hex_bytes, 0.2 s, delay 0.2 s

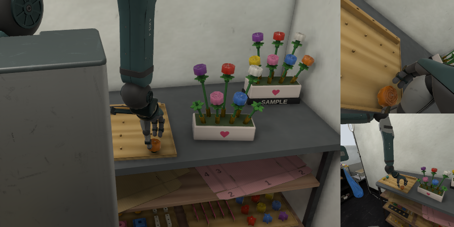R -38 612 877, 6 100 -3, 33 0 94, 51, tips 15 14 124, 24 80 125, 7 80 125. Base. Camera 669, 1 51 86, 100 -2 0

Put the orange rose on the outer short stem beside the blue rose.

80280382B8008008009388008228008007DF8008007E0800800800800
